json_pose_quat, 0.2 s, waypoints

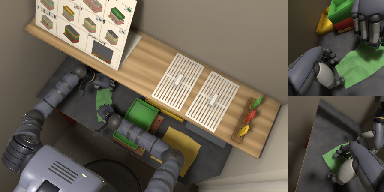R 389 169 767, 0 -1 -100, 37 93 -2, 50, tips 15 14 124, 21 79 125, 4 80 125, -13 80 122, -27 82 109. L 526 262 767, -1 1 -100, -49 87 1, 49, tips 15 -15 124, 21 -79 125, 4 -79 125, -12 -80 122, -28 -82 109. Base. Camera 160 -166 2115, 31 16 -94, 51 -86 3
{"right": {"position": [0.389, 0.169, 0.767], "rotation": [0.001, -0.191, -0.982, 0.008], "gripper": 0.050, "thumb": [0.015, 0.014, 0.124], "index": [0.021, 0.079, 0.125], "middle": [0.004, 0.080, 0.125], "ring": [-0.013, 0.080, 0.122], "little": [-0.027, 0.082, 0.109]}, "left": {"position": [0.526, 0.262, 0.767], "rotation": [0.002, 0.252, -0.968, -0.004], "gripper": 0.049, "thumb": [0.015, -0.015, 0.124], "index": [0.021, -0.079, 0.125], "middle": [0.004, -0.079, 0.125], "ring": [-0.012, -0.080, 0.122], "little": [-0.028, -0.082, 0.109]}, "base": [0.000, 0.000, 0.000]}

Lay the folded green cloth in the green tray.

{"right": {"position": [0.408, 0.162, 0.768], "rotation": [-0.001, -0.059, -0.998, 0.008]}, "left": {"position": [0.526, 0.250, 0.768], "rotation": [0.002, 0.271, -0.962, -0.004], "little": [-0.028, -0.081, 0.109]}, "base": [0.000, 0.000, -0.001]}
